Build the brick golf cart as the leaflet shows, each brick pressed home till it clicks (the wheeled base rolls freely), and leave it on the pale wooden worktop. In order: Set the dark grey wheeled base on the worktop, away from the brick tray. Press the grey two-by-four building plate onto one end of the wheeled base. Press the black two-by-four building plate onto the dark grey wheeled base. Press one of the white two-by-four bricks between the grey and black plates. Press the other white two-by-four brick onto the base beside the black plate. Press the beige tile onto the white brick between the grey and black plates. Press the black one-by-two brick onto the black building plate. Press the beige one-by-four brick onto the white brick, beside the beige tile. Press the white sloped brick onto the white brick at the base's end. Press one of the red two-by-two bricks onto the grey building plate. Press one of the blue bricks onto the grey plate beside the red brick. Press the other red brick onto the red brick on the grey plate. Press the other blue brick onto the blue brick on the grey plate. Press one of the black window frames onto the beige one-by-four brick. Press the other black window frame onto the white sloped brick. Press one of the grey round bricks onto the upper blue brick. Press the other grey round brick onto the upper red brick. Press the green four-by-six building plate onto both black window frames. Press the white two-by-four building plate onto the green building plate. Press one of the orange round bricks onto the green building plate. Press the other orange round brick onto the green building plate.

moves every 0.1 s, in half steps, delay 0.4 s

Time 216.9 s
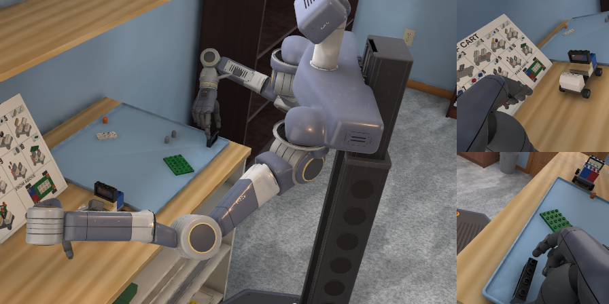C532 R517761696528595487462498407049t515503624i515590626m507544574r490540566l479539559e579729704 L433732517513594533545524414096t515512623i521394624m504394625r487393622l472396602e506708495

R501528497e507484510
R502520499e504490507
hold
hold
hold
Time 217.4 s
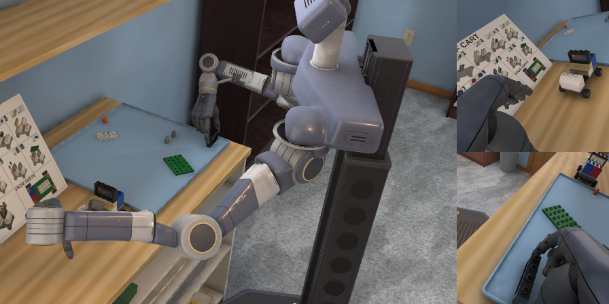C532 R517766695528595487462498407049t515503624i515590626m507544574r490540566l479539559e581727705 L433732517513594533545524414096t515512623i521394624m504394625r487393622l472396602e507708495

hold
hold
R501500497
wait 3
Rt500503498i500497494
Rt500506493
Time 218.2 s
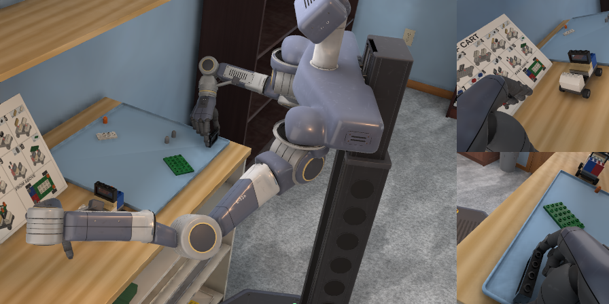C532 R517768695528595487462498407049t515503624i515590626m507544574r490540566l479539559e581726706 L433732517513594533545524414096t515512623i521394624m504394625r487393622l472396602e506708495

Rt500505493i500496492
Rt500502496i500496492
Rt500497505i500496493
Rt500503502i500499502
Rt500511497i500498505m500500498r500500498l500501499
Rt500514494i500493503m500500497r500500497l501500497
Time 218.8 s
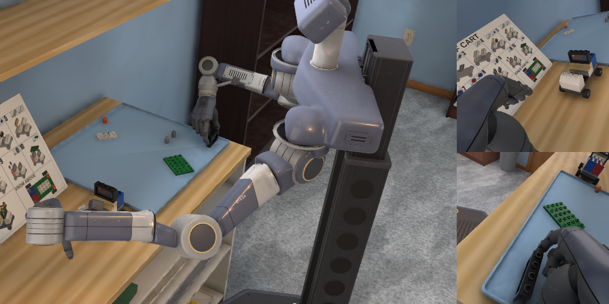C532 R517768695528595487462498407042t516508619i515585619m507544574r490540566l479539559e581726706 L433732517513594533545524414096t515512623i521394624m504394625r487393622l472396602e506708495

Rt500510496i501490500m500500497l501501497
Rt500506498i501488499m500500497r500500497
Ri501489499m500500497r500500497l501500498
Ri501490499m500500497r500500497l500500498
hold
